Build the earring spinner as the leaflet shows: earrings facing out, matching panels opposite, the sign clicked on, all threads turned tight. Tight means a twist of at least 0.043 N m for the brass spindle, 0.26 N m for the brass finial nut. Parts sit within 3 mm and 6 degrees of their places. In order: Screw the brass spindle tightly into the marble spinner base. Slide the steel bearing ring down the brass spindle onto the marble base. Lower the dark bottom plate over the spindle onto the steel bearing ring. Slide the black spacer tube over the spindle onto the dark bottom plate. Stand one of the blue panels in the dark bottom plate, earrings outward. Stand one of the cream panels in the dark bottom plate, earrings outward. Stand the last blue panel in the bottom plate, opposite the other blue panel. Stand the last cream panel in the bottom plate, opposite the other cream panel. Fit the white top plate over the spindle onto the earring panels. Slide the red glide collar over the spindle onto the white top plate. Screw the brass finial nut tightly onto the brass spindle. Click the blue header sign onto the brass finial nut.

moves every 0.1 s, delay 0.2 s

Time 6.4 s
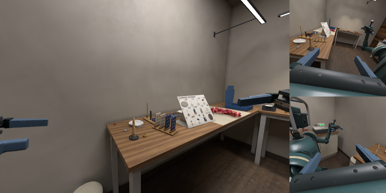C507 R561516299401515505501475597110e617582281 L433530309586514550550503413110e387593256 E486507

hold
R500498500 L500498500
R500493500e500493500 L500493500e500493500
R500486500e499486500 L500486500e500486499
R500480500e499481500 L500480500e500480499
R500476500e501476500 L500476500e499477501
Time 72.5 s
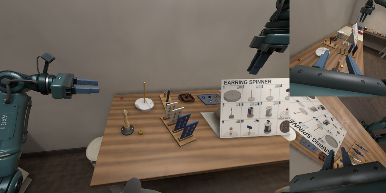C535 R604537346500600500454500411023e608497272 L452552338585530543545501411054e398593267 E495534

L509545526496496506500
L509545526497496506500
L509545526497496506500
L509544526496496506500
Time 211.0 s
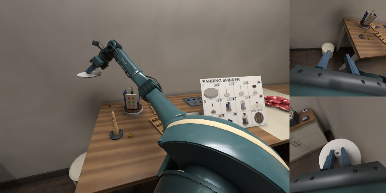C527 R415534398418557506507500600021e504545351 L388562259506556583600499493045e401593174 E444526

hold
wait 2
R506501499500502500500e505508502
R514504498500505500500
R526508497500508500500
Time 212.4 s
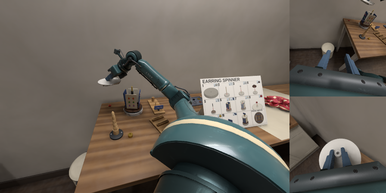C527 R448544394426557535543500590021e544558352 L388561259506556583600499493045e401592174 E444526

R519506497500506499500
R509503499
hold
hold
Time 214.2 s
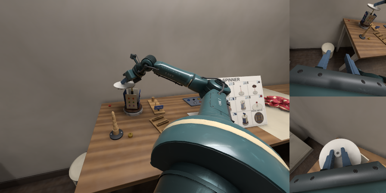C527 R469549398432558545555500583021e570540341 L388561259506556583600499493045e401592174 E444526

R517500515
R512502510
R507504505
R503506502
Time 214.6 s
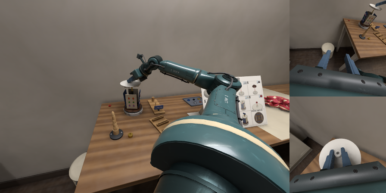C527 R476550404432557545555500583021e573536338 L388561259506556583600499493045e401592174 E444526

R501509501
R499510500
R500510499
R500509499500499500500
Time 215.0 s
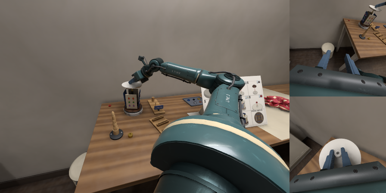C527 R476553405432557546556500583021e574535337 L388561259506556583600499493045e401592174 E444526

R500509499
R500507500
R500507500
hold
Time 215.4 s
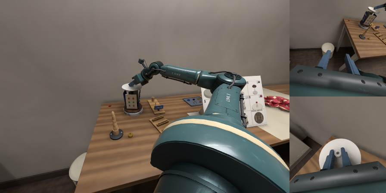C527 R476556405431557545555500584021e575534337 L388561259506556583600499493045e401592175 E444526

hold
R500504499
R500501499
R500501499
R501501499
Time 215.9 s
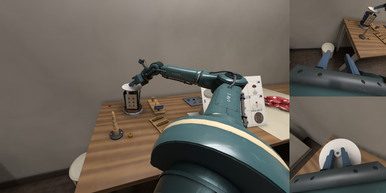C527 R476556404431557545555500584021e575534336 L388562259506556583600499493045e401592174 E444526

R501501500
R501501501
R500501502
R499502502
R498502500
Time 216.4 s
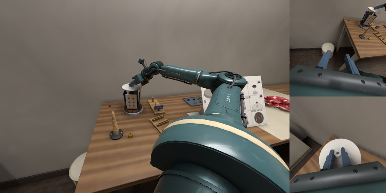C527 R477556404431557545555500584021e575534337 L388561259506556583600499493045e401592174 E444526

R498502499
R498502498
R500502497
R502501498
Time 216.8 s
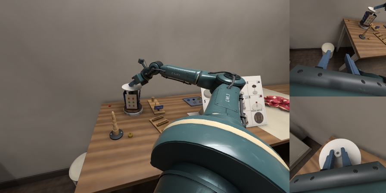C527 R476556405432557545555500584021e574534337 L388561259506556583600499493045e401592174 E444526

hold
R501501499
R500503500
hold
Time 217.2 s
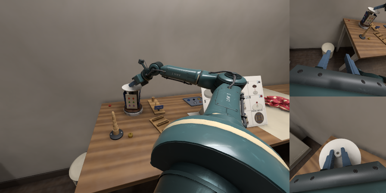C527 R476556404432557545555499584021e575534336 L388562259506556583600499493045e401592174 E444526

hold
hold
R501500499
R501501499
R500504499
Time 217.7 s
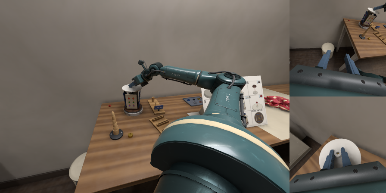C527 R476558404432558545555500584021e575534337 L388561259506556583600499493045e401592174 E444526

R500507499
R501508500
R501507500
R500505499
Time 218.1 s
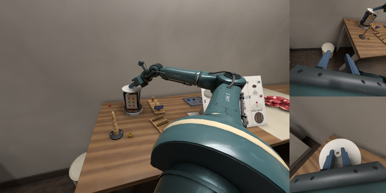C527 R476560404432557545555500584021e575534336 L388561259506556583600499493045e401592174 E444526

R500503499
hold
hold
R500502500500500500515
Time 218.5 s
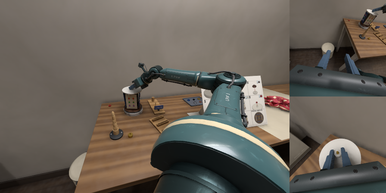C527 R476561405432557545555500583021e575534337 L388561259506556583600499493045e401592174 E444526

hold
hold
hold
hold
hold
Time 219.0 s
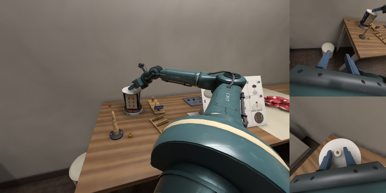C527 R476561405432557545555500583036e575534337 L388561259506556583600499493045e401592174 E444526

R500501500
Re500509502
Re500515503
R499501500e499513503
Re499513503
hold
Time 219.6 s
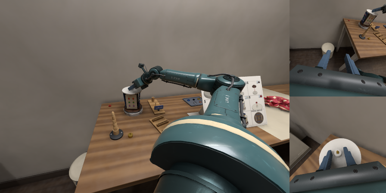C527 R476562404431557545555500583036e575537337 L388562259506556583600499493045e401592174 E444526

R499500500e498508503
Re498509503
hold
Re499507502
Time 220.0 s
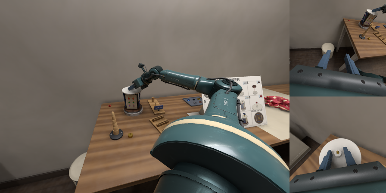C527 R476562404432557545555500583036e575541338 L388562259506556583600499493045e401592174 E444526

hold
Re498508502 Le500500501
R500499501500500499500
Re499507501
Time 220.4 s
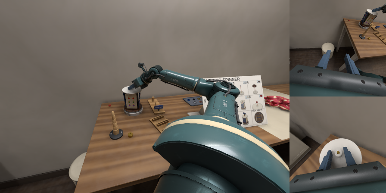C527 R476561404432557545555500583036e574543338 L388561259506556583600499493045e400592175 E444526

Re500506500
Re499508501 Le501500500
hold
Re499509501 Le500499500
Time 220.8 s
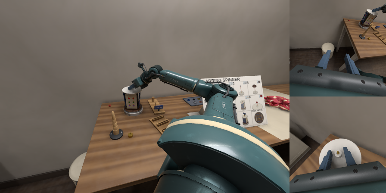C527 R476562405432558545555500583036e574547339 L388561259506556583600499493045e401592175 E444526

R500500500
Re500507500
R501500500e499507500 Le500500499
Re498509500
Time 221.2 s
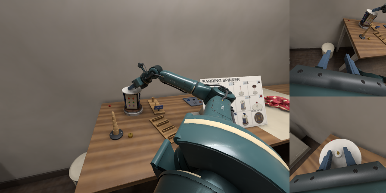C527 R476562404432558545555500583036e573549339 L388562259506556583600499493045e401592175 E444526

R500499500501500500500
Re498506500
R500499500e497509501
Re497509501
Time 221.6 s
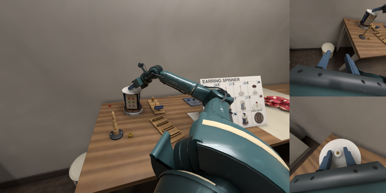C527 R476562404432558545555500583036e573552339 L388562259506556583600499493045e401592174 E444526

R501500501
Re497508501
R501500500e496513501
Re494513502
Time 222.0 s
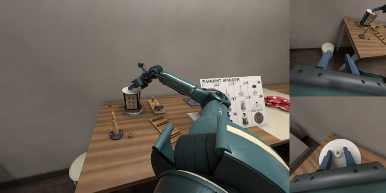C527 R476562404432558545555500584036e572555340 L388562259506556583600499493045e401592174 E444526

R501500500e495513501
Re495512501
hold
hold
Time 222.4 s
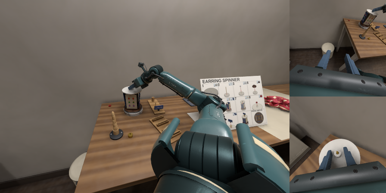C527 R476562404432558545555500584036e570560340 L388562259506556583600499493045e401592174 E444526

hold
R502498499
R505495497
R509492493e504504496
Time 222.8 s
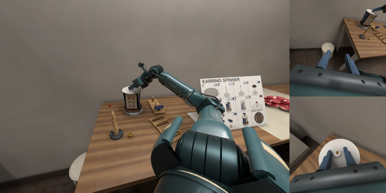C527 R476562404432558545555500584036e569562340 L388561259506556583600499493045e401592174 E444526

R513490489500500500540e508505493
R518489483500498500540e509509491
R521490477500495500540e511512488
R524493471499492500540e516513483
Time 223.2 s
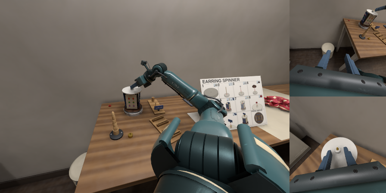C527 R481558401431557545554500584042e571564339 L388562259506556583600499493045e401592174 E444526

R527497468499490500540e518512480
R527502474500488500540e515512481
R525506486500486500536
R519514503499486500500
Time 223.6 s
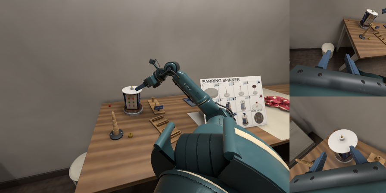C527 R494556387426557534541499591083e579571330 L388562259506556583600499493045e401592174 E444526

R510523516499486500500
R499532523500487499500
R492535526500487499500
R490534525500488500500
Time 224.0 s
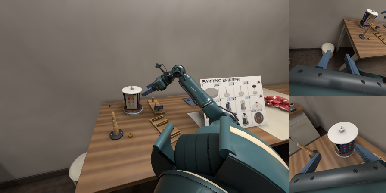C527 R499563391420557519524500597110e579572328 L388562259506556583600499493045e401592174 E444526

R491530521500490500500e493479514
R494522515500493500500e495479511
R497513509500496500500
R499506505
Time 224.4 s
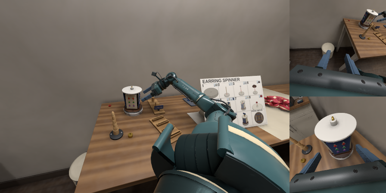C527 R495577401418557506507500600110e576565334 L388561259506556583600499493045e401592174 E444526

hold
hold
hold
R497500500
R494501500500499500500
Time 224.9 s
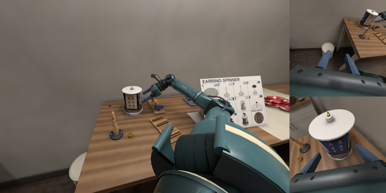C527 R495579403418557504505500600110e575561336 L388562259506556583600499493045e401592174 E444526

R491501500e499491502
R489500500e499488503
R488500500
R487499500
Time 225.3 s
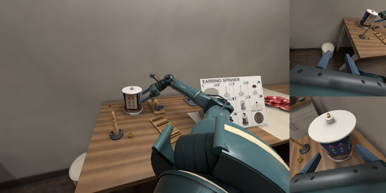C527 R492580403418557503504500600110e575559337 L388562259506556583600499493045e401592174 E444526

R489496500
R491494500
R494491500
R496489500e499492502
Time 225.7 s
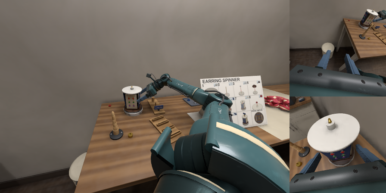C527 R487578403418557503504500600110e573555339 L388561259506556583600499493045e401592174 E444526

R498491500
R499495500
hold
hold
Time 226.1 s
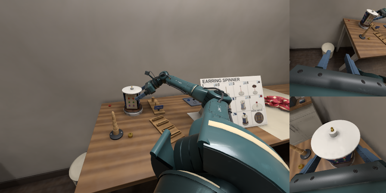C527 R485574403418557503504500600110e572552340 L388561259506556583600499493045e401592175 E444526

R500500500500500501482
hold
R500500500500500500500
hold
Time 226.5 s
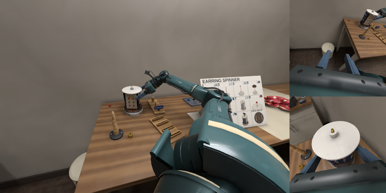C527 R485574403418556503504500600099e572553340 L388561259506556583600499493045e401592174 E444526

hold
hold
R500500500500500500512
hold
hold
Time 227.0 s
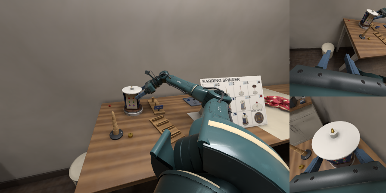C527 R485574403418557503504500600092e572553340 L388561259506556583600499493045e401592174 E444526

hold
R502501500
R505502500
R509503500
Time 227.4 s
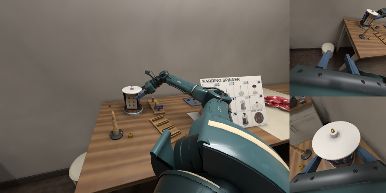C527 R485574403418557503504500600104e572553340 L388561259506556583600499493045e401592174 E444526

R511504500
R510504502
R506502506
R502500510
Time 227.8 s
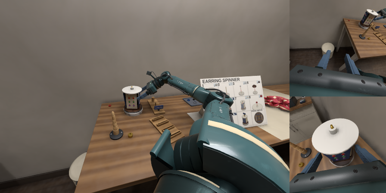C527 R488575403418557503504500600104e574554339 L388561259506556583600499493045e401592174 E444526

R501500513
R504500514
R506500514
R506500515
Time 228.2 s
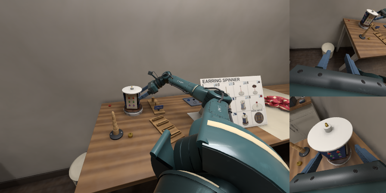C527 R490576407418557503504500600104e572552340 L388561259506556583600499493045e401592174 E444526

R504500515
R502500516
R501500517
R499501517
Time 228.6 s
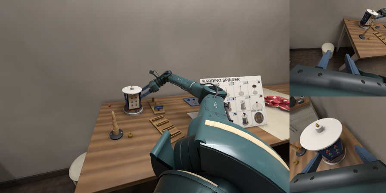C527 R492576413418556503504500600104e568548343 L388561259506556583600499493045e401592174 E444526

R497501517
R495500516
R494500514
R494501512
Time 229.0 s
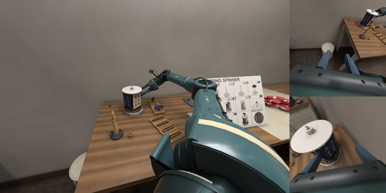C527 R492576421417556503504500600104e559543347 L388561259506556583600499493045e401592174 E444526

R494501509
R495500506
R497500505
R500500503
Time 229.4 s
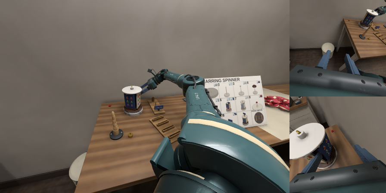C527 R490576426417556503504500600104e550540351 L388561259506556583600499493045e401592174 E444526

R504500502
R510500500
R517500499
R519501494499500500506
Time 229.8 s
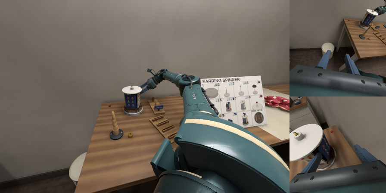C527 R490576427418556504504500600104e548541351 L388561259506556583600499493045e401592174 E444526

R515502485
R507504475
R500505468
R497505465
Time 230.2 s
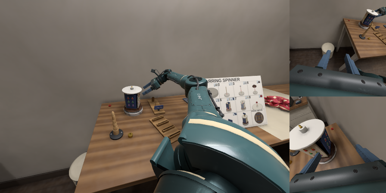C527 R497576424418557503504501600110e556542349 L388561259506556583600499493045e401592174 E444526

R496505464501499500500
R496504469
R497503477e515509487
R498502485
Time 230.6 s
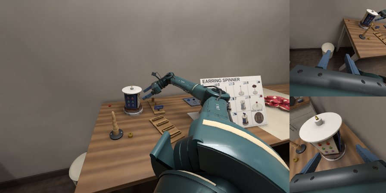C527 R496579409418557503504500600110e572552340 L388561259506556583600499493045e401592174 E444526

hold
hold
hold
R498500500500502500500
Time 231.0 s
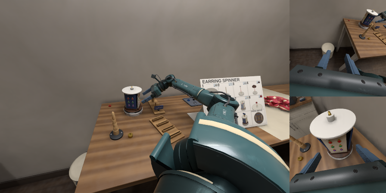C527 R495580402418557503504500600110e577556336 L388562259506556583600499493045e401593174 E444526

R495500499499504500500
R492501499499506500500
R489500499500507500500
R487500500500505500500
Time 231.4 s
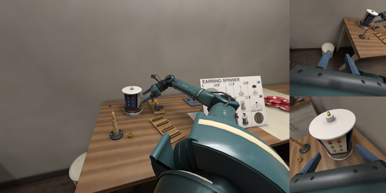C527 R494580402418557506508501600110e578556335 L388562259506556583600499493045e401593174 E444526

R486499501
R488497501
R491493501
R494490501
